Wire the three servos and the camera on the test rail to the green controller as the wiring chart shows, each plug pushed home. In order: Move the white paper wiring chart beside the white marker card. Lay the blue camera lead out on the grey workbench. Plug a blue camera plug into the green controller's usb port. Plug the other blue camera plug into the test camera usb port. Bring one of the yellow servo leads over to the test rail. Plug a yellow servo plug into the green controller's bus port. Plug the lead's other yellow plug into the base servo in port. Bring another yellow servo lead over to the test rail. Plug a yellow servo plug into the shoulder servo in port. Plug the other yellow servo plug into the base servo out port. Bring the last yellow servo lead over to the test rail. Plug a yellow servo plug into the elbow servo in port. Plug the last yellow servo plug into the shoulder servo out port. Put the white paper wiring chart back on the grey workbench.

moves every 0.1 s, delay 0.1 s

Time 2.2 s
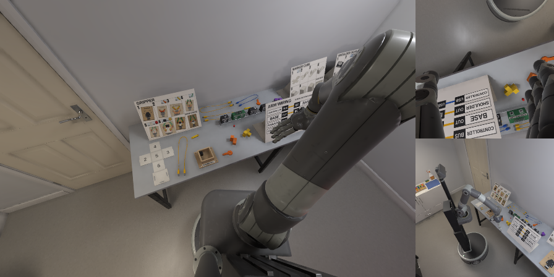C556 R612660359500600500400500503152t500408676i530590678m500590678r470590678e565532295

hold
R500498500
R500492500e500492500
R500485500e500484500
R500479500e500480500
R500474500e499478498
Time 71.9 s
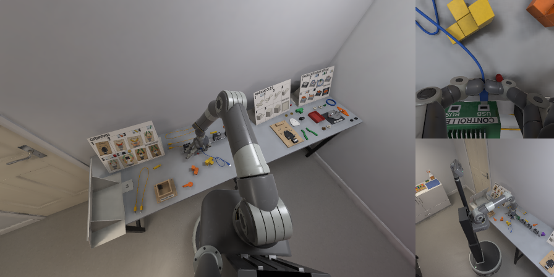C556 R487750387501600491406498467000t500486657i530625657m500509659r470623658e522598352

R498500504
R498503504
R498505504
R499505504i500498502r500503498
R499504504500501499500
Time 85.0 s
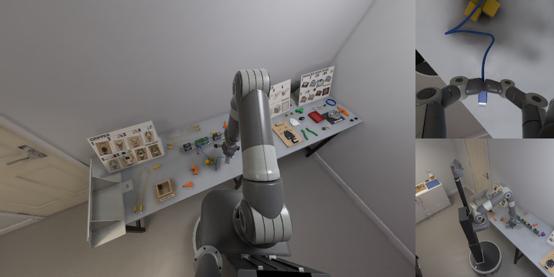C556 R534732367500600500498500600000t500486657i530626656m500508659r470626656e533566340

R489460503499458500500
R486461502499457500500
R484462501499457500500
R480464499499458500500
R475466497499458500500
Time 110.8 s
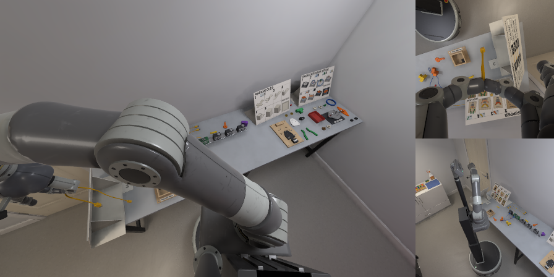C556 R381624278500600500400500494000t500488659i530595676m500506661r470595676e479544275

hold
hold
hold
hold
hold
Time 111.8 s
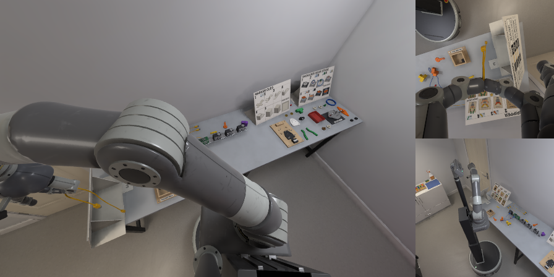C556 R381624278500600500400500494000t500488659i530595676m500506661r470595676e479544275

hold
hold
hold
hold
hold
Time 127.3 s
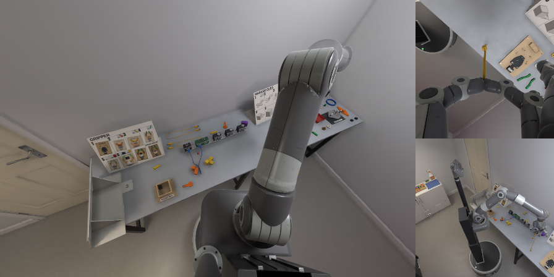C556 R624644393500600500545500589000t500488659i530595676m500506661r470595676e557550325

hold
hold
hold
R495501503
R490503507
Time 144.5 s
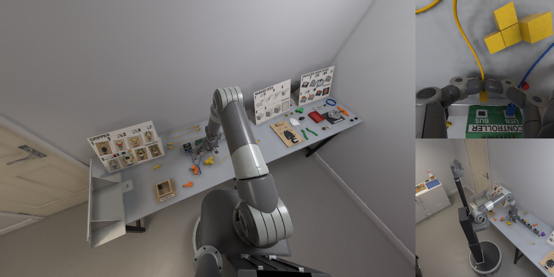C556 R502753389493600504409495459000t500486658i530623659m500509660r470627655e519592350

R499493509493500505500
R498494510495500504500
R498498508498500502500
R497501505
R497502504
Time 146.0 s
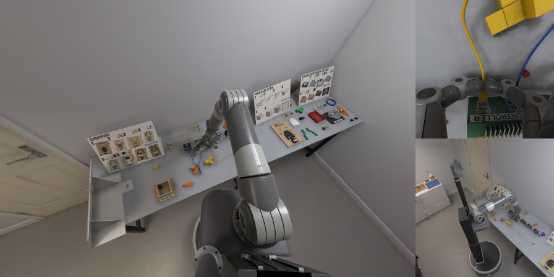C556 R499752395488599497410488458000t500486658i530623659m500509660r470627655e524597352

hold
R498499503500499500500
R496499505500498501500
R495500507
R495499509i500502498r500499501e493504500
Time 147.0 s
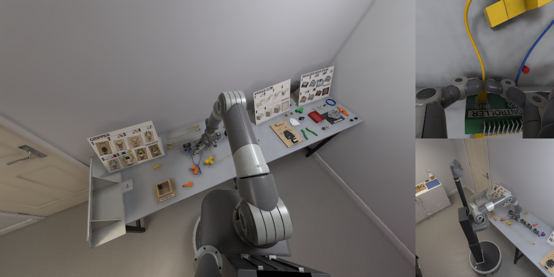C556 R497752397487599496411487457000t500486657i530622659m500509660r470626655e521599353

R499499502
R500499500r500501500
R501499499
hold
R501500499r500501499
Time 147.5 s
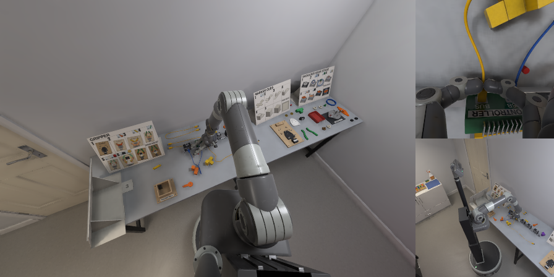C556 R498752396487599497411487457000t500485658i530622659m500508660r470626655e523598352

Rr500502498
hold
Rt500498500i500503497m500507500r500499501
R500500500t500492501m500514500
R499500501t500490501m500516500
Rt500493500i500504496m500509500r500499501
Rt500498500m500501501
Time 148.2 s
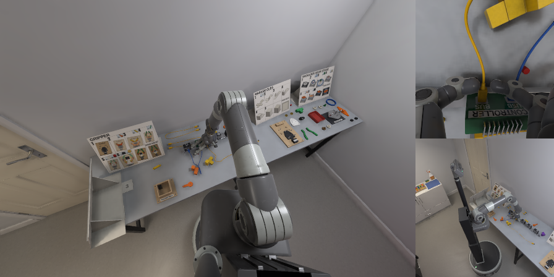C556 R498752397488599497411487457022t500477658i530622660m500522660r470625656e522598352

hold
Rt500501500m500498500
R500499500i500503497
R501495499
R503490498i500504496
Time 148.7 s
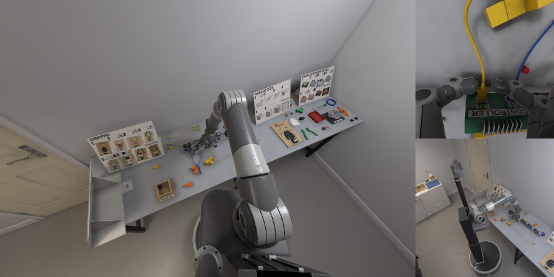C556 R498751396487599497411487457018t500478658i530621660m500520660r470625657e523597352

R504484497
R505479495
R505476496
R505476495
R505480496
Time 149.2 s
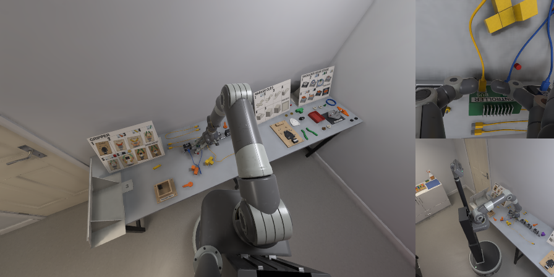C556 R501739394487599497411487456018t500478658i530621660m500520660r470625657e525586349

R504485497
R502492498
hold
hold
hold
R504500501500502499500
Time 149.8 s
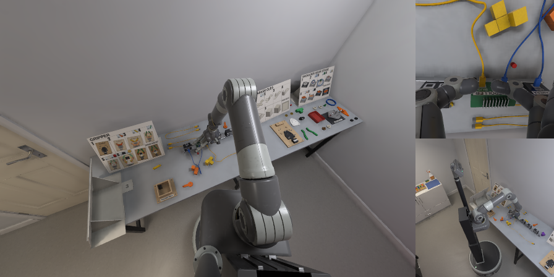C556 R501736393487599497411487457018t500478658i530621660m500520660r470625657e526582348

R510500501500504499500
R519500502500508499500
R529500503500514499500
R540501504500519499500
R549501504500523499500
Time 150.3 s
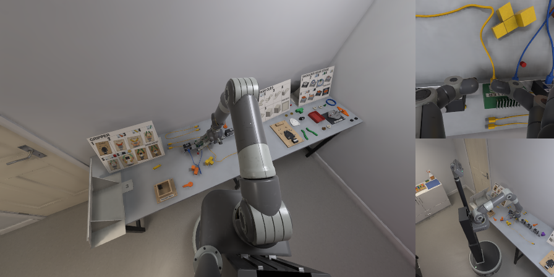C556 R514736395489599499403489476018t500478658i530621660m500520660r470625657e531581348

R554500505500525499500
R555500506500526498500
R556501506500526498500
R556501506500526498500
R557501506499527498500e515504501
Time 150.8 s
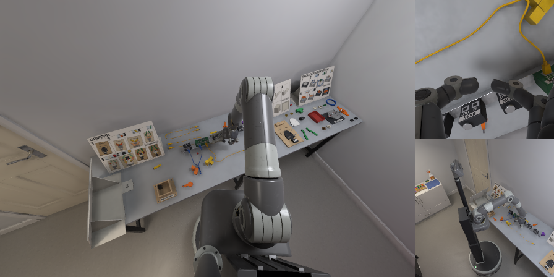C556 R542737398492600503403492521018t500478658i530621660m500520660r470625657e544581348

R558501506499527498500e513507502
R557501506499527498500e515509502
R557501506499527498500e515510502
R557500506499527499500e515513503
R556501506499526499500
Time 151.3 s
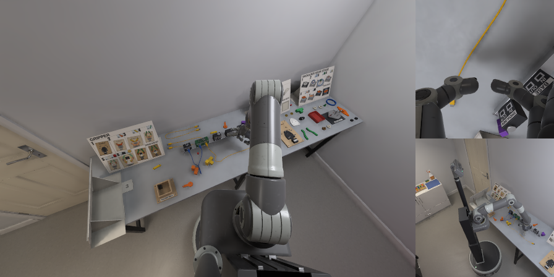C556 R573737402497600503426496567018t500478658i530621660m500520660r470625657e552587350

R556501507499526498500
R557501506499526499500
R554500506499525499500
R552500506498524499500
R543501505499521500500
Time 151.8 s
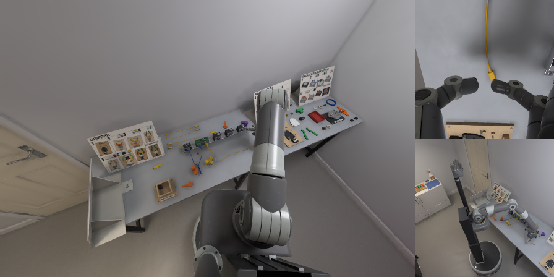C556 R604737406500600501468499595018t500478658i530621660m500520660r470625657e562599351

R534501504500516500500
R523500502500510499500
R513500501500506499500
R506500501
hold
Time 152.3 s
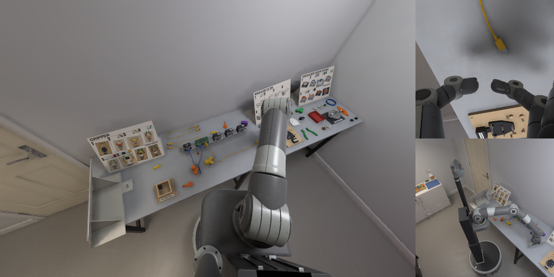C556 R618738407500600500491500600018t500478658i530621660m500520660r470625657e568605351

R500500500500500500500
hold
hold
R497503501500496500500
R492506502500491500500
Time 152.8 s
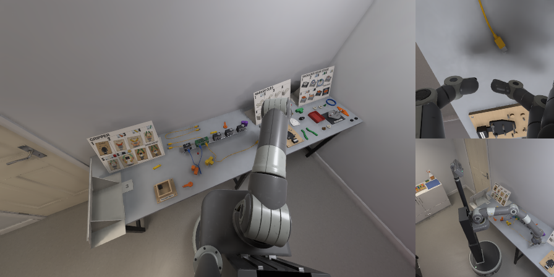C556 R618738408500600500488500599018t500478658i530621660m500520660r470625657e567605351

R485511503500483500500
R479516504500476500500
R475520504500472500500e492508503
R473521505500471500500
R476522504500474500500
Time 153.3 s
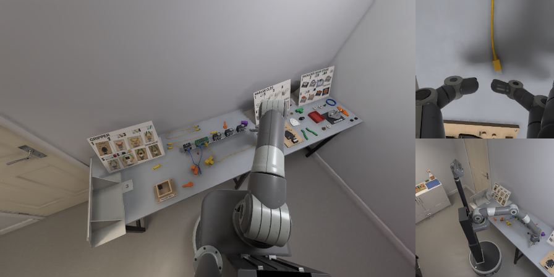C556 R605749410500600499442501581018t500478658i530621660m500520660r470625657e565609352

R482521503501479500500
R489519502501487500500
R494518501500494500500
R498517501500498500500
R499515500
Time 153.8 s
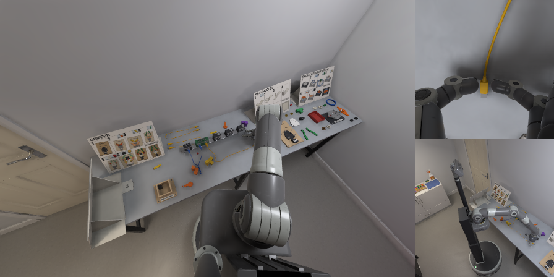C556 R601758411500600500429500570018t500478658i530621660m500520660r470625657e565618353

R500511500
R500506500
hold
R500502499i500503498
Ri500503497
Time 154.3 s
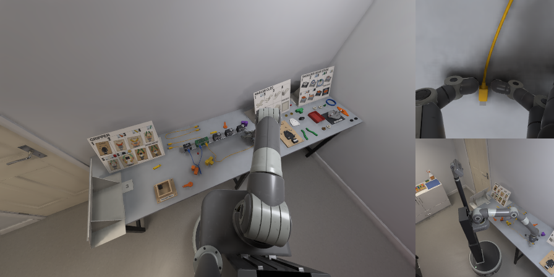C556 R601761411500600500429500570018t500478658i530622659m500520660r470625657e565620353

Ri500504496
Rt500504500i500502498m500496500
hold
Rt500504500
Rt500503501m500496501
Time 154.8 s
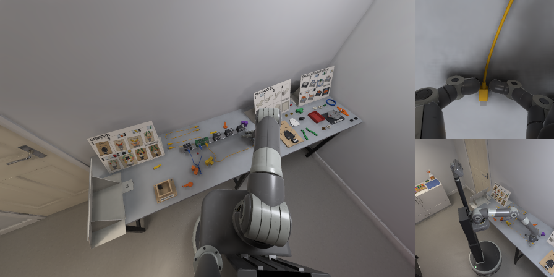C556 R601761411500600500429500570012t500482657i530625656m500516659r470625657e565620353

R500501500t500503501m500496501
Rm500496501
Rt500504500m500495500
Rt500500499i500499501m500499499
Rt500503498i500495504m500494497r500497502
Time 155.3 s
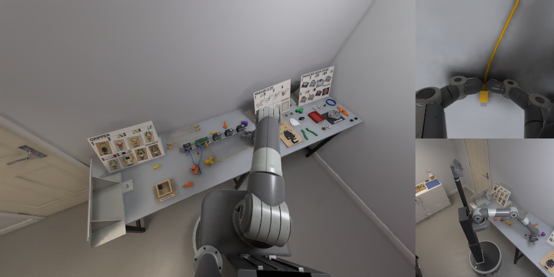C556 R601761411500600500429500570003t500485657i530625657m500511659r470625657e565620353

Rt500505497i500493506m500491495r500493506
Rt500506497i500493506m500489495r500492507
Rt500505498i500492506m500492496r500492506
Rt500503499i500492506m500496498r500492506
Ri500492506m500497499r500494505
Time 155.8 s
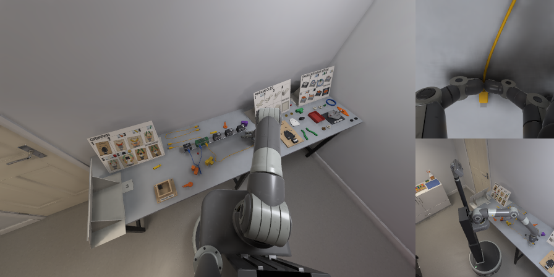C556 R600761411500600501429499570000t500486657i530618662m500509659r470618663e566620353

Ri500492506r500493505
Ri500506495r500506495
Rr500503497
Rt500502499r500506495
Ri500506494r500506495
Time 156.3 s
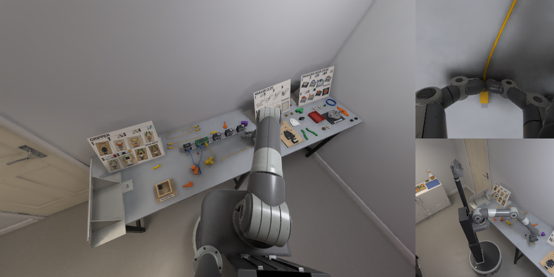C556 R601761411500600501429499570000t500486657i530623658m500509659r470621660e566620353

Ri500504496
Ri500502498r500502498
Ri500500501r500502498
hold
hold
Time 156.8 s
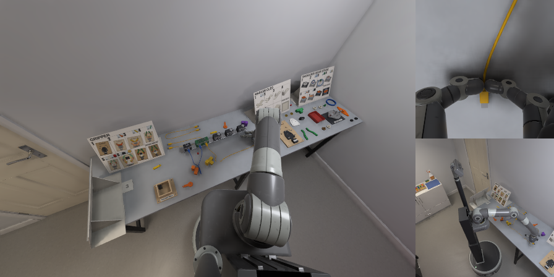C556 R601761411500600500429500570000t500486657i530626656m500509659r470625657e565620353

hold
R500499499
R500497499500499500500
R497492498500495500500
R494487496500490500500
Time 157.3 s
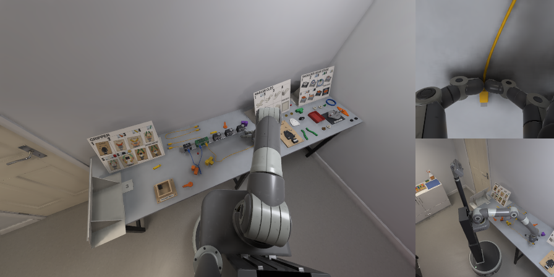C556 R600760410500600500427500568000t500486657i530625656m500509659r470626656e565618353

R489481492500483500500i500502498r500502498
R484477488500477500500
R477476485500471500500
R469478482499466500500
R462483481499464500500
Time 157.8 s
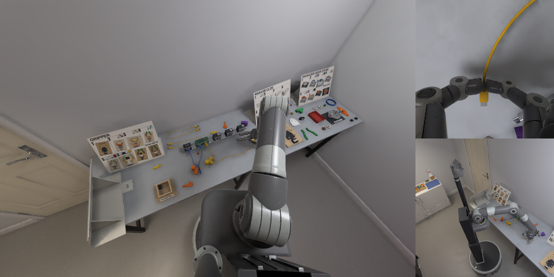C556 R587747402500600501402500519000t500486657i530627655m500509659r470626656e564599351

R458487482499466500500i500499501e485473497
R455492485499470500500
R454496490499473501500
R457500497500478501500
R462503504501483502500
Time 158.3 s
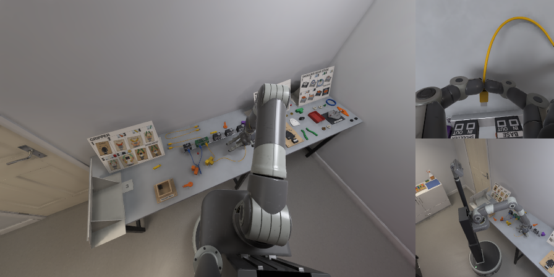C556 R563745397499600501406500467000t500486657i530626656m500509659r470626656e555588350

R467506513501489503500
R471508519502494504500
R477510521502497503500
R483512519502499503500
R488511515
